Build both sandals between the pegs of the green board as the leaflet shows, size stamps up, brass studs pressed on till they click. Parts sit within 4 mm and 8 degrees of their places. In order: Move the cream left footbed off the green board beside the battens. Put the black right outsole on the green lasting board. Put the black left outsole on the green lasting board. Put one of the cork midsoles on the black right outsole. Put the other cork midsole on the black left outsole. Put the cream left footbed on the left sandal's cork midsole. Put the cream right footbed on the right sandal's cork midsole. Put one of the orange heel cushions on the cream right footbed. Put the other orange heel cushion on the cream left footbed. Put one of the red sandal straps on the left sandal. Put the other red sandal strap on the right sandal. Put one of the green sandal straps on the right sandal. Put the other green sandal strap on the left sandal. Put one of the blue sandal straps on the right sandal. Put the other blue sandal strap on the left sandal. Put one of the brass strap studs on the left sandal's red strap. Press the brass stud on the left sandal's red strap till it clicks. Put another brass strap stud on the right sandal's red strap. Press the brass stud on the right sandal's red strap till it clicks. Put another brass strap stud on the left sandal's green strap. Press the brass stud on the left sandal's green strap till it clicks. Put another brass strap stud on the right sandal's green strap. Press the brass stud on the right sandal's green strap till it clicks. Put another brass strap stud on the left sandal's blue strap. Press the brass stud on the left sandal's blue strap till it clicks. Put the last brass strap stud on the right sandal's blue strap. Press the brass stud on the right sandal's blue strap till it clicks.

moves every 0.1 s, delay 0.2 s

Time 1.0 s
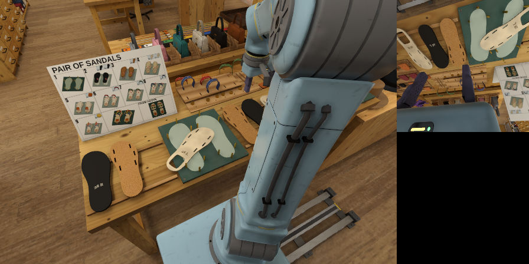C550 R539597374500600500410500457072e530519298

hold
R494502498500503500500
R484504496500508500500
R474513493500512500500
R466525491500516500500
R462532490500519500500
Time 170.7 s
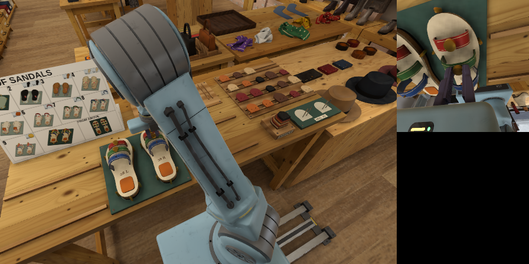C550 R459640363501600500590499543017e481533308

hold
R500501500500500500510
R500501500500500500509
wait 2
R500496500
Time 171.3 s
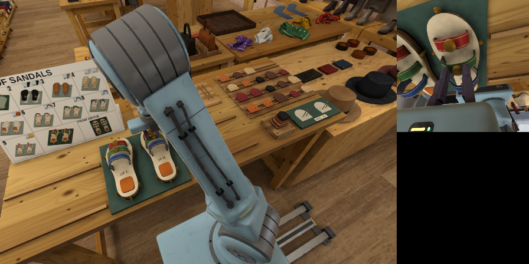C550 R459640363501600500590500543027e481533308

R501489500
R498488498
R491494495
R489500495
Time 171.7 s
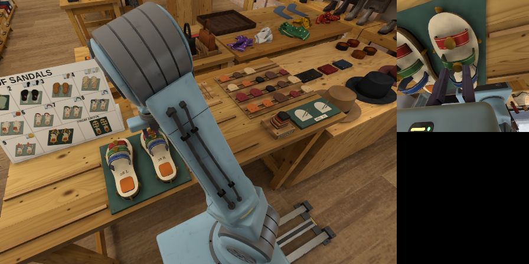C550 R459637363501600500590499543027e482532308

R494504497
R499509499
R500515500
R500517500
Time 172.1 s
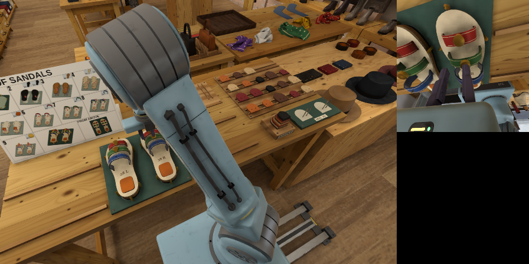C550 R456638362501600500590499543027e481532306

R500517500
hold
R500517499499500500500
hold
hold
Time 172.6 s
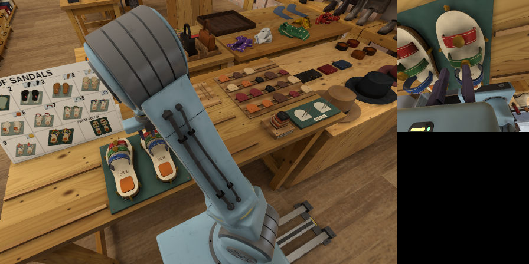C550 R456638362500600501590499543027e480533307

R500501499
R501488501
R504483508
R509488516
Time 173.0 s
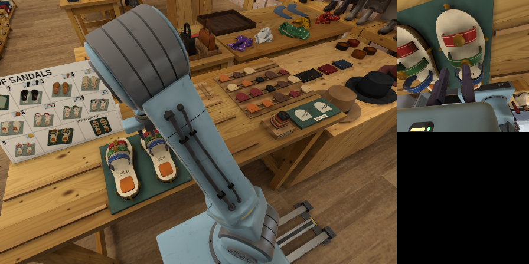C550 R456637361501600500590499543027e481532306

R514501528
R519510537
R521514542
R521514541
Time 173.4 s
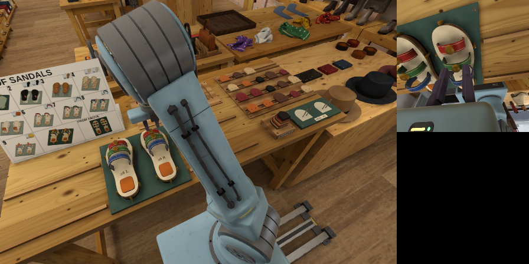C550 R461634371500600500590500543027e483532309

R522514541e503516534
R522514541
R522514542
R521514541
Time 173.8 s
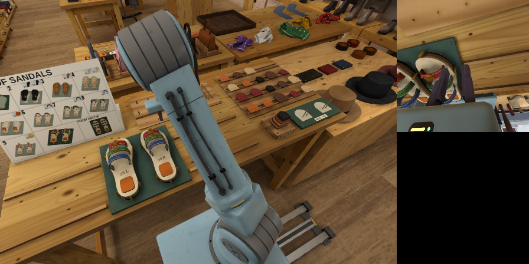C550 R471640389500600500590500543027e482539324

R521514540
R521514541
R521514541
R520514539
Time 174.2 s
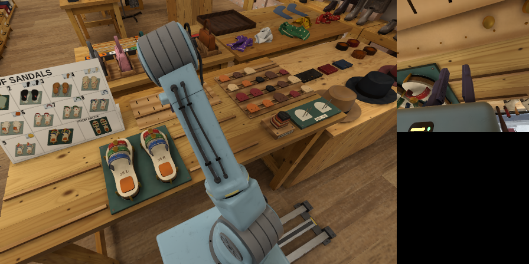C550 R480646407500600500590500543027e484548338

R516511531
R512508522
R506504512
hold
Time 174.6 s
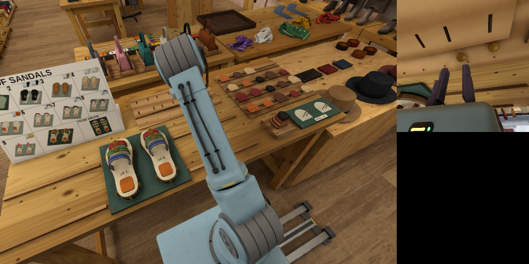C550 R488652422500600500590500543027e488559351

hold
hold
hold
R501506500
R501512499
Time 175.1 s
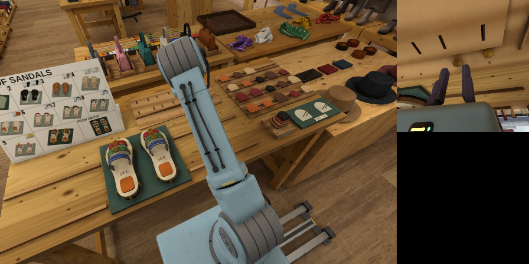C550 R489652424500600500590500543027e489561354

R500514499
R500512499
R499508499
R498504499
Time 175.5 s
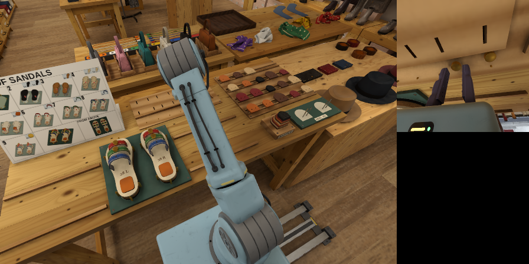C550 R489656424500600500590500543027e489563355

hold
R499500500
R499500500500500500474
hold
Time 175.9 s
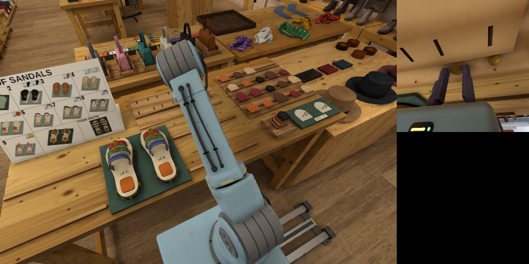C550 R489659424500600500590500543027e488564355

R500500500
hold
hold
hold
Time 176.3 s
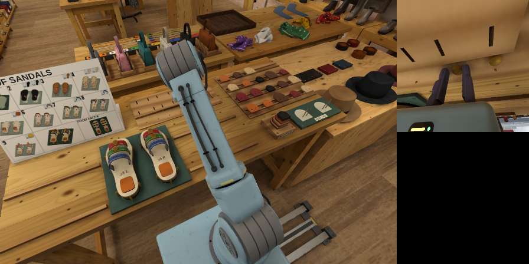C550 R489659424500600500590500543027e488564355

hold
hold
R500498500
R499488498
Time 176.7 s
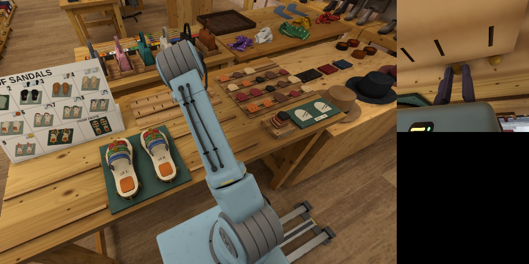C550 R489659424500600500590500543018e488564355

R496477493
R488473482e499476480
R480476471
R476482464
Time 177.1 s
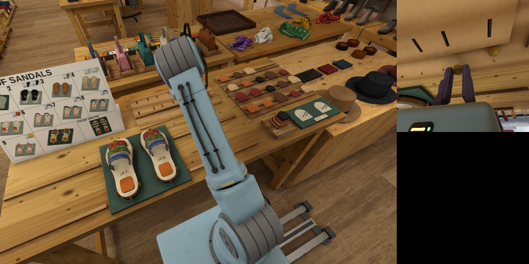C550 R487652422500600500590500543018e488561353

R474487460
R473490459
R473490458
R473490458
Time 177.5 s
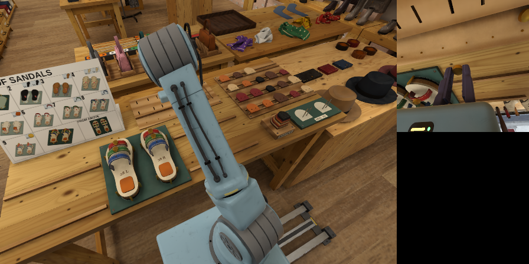C550 R476645405500600500590500543018e484550340

R473489458
R473489459
R473490459
R473490459
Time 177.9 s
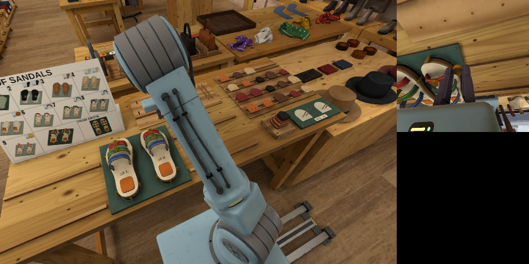C550 R464640387500600500590500543018e480542325

R472490458
R473490459
R473490459
R473490459
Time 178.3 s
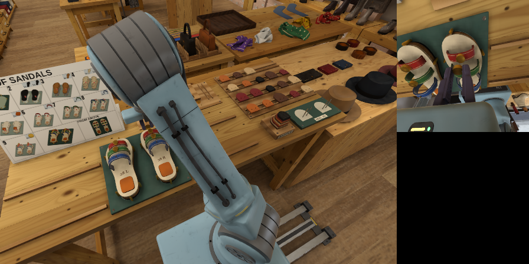C550 R452636368500600500590500543018e478536311

R473490458
R473490458
R475491461e503494480
R481498470
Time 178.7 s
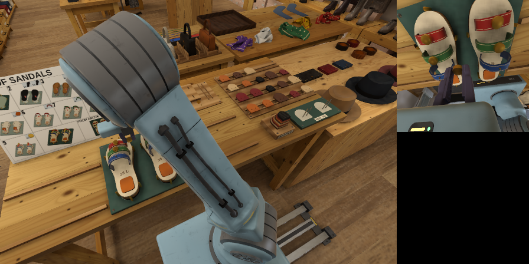C550 R440631350500600500590500543018e478532298

R487505481
R493506491
R498502497
hold
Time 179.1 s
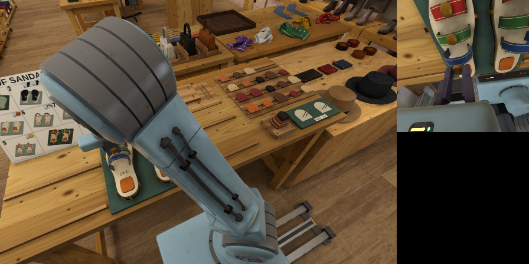C550 R433631339500600500590500543018e478531292

hold
hold
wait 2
R500505500498499499500
R500510500497499499500
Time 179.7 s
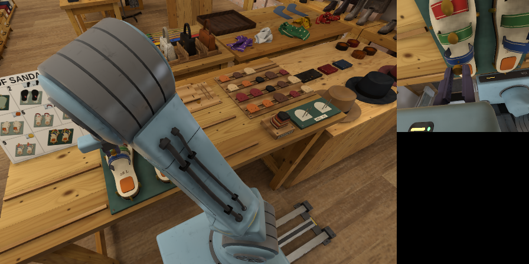C550 R432631339500600500590500543018e477531292

R500511500
R500508500499500499500
R500506500
R500505501500500500500
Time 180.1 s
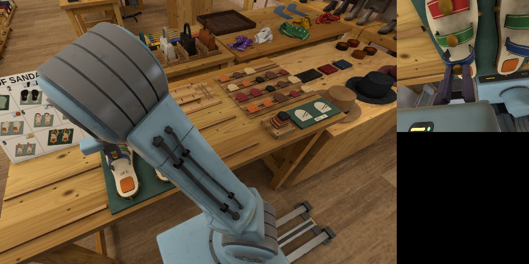C550 R432635338501600497590500544018e475533293

hold
R500502500
hold
hold
R500502499500500500510
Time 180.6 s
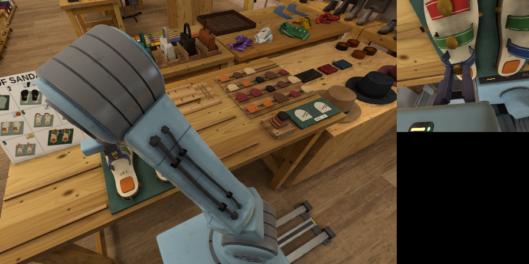C550 R432636339501600497590500544018e474533294

R500502499500500500508
hold
hold
R500497500
R501490501
